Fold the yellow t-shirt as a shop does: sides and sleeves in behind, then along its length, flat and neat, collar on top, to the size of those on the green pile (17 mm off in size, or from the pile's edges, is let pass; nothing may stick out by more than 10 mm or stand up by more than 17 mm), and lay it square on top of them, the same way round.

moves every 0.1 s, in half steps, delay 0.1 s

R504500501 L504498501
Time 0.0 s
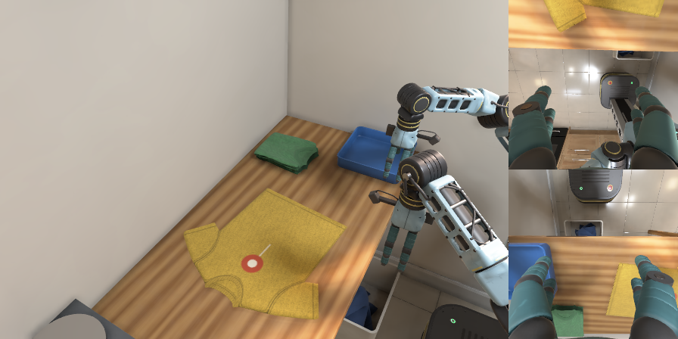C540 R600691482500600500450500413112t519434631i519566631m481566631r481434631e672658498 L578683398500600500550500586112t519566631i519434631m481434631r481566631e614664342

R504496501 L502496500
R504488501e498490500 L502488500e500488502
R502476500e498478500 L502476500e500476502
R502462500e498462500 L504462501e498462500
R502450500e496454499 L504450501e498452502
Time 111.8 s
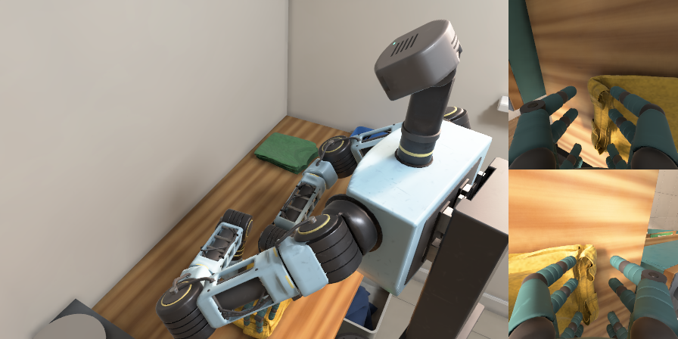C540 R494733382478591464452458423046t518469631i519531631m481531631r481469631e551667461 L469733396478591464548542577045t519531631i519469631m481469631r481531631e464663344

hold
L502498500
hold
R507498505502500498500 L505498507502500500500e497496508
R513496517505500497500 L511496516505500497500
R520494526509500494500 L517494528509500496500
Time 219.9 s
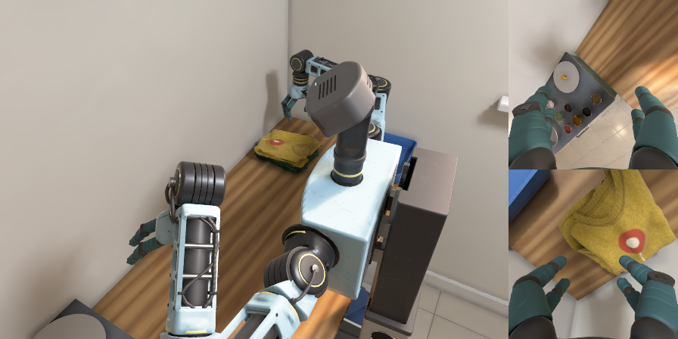C540 R533707584497600502407498462071t518456631i519544631m481544631r481456631e588657528 L454648366461591516592537517112t519566631i519434631m481434631r481567631e477649300

R507484471498466498500
R505484470498466498500
R505486472498468498500
R505486472500468498500
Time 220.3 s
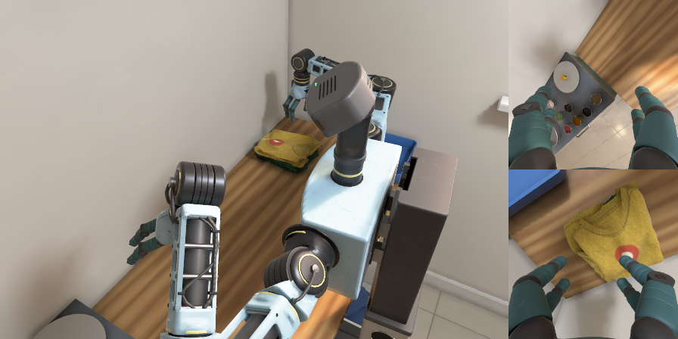C540 R534704580497600501417499444071t518456631i519544631m481544631r481456631e591657527 L454648366461591516592537517112t519566631i519434631m481434631r481567631e477649300

R505488472500470498500
R505490470500470498500
R505492472498472498500
R505492472498474498500
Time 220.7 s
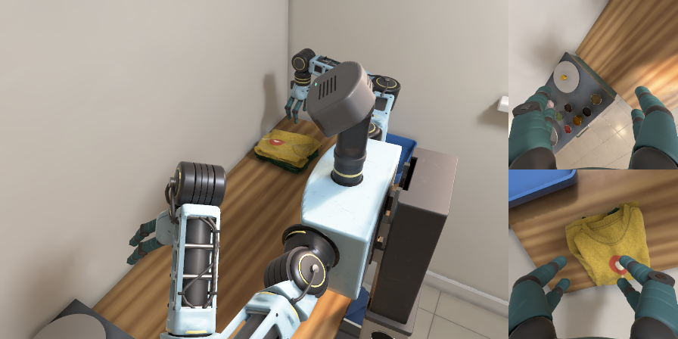C540 R535702575498600501428500430071t518456631i519544631m481544631r481456631e594657526 L454648366461591516592537517112t519566631i519434631m481434631r481567631e477649300

R505494474498474500500
R505494474500476500500
R502496476500476500500
R502496478500478498500
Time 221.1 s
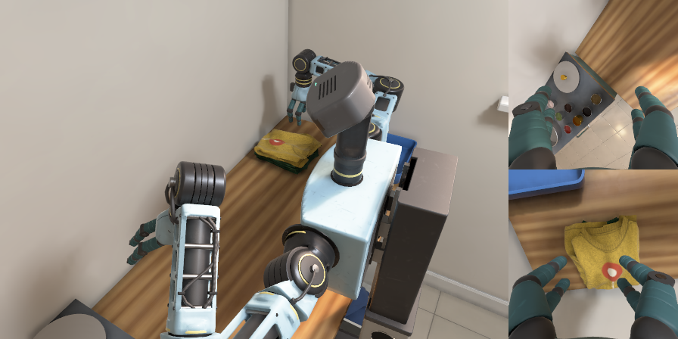C540 R535702571499600501440500420071t518456631i519544631m481544631r481456631e596656525 L454648366461591516592537517112t519566631i519434631m481434631r481567631e477649300

R502496480498482498500
R503496482498484498500
R502498488500488500500
R501498492
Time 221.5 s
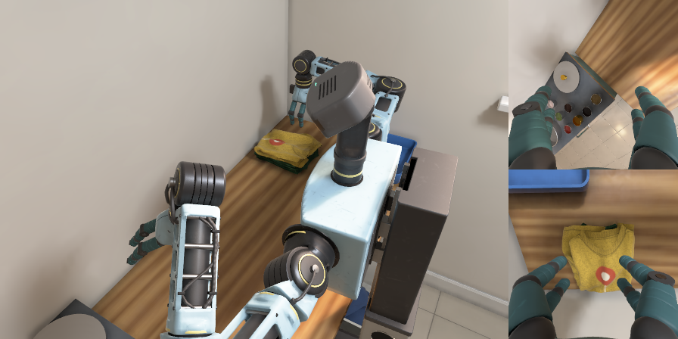C540 R536701568500600500449500414071t518456631i519544631m481544631r481456631e597656524 L454648366461591516592537517112t519566631i519434631m481434631r481567631e477649300

hold
hold
hold
R506502503t500491500i500509500m500509500r500491500
R509508508
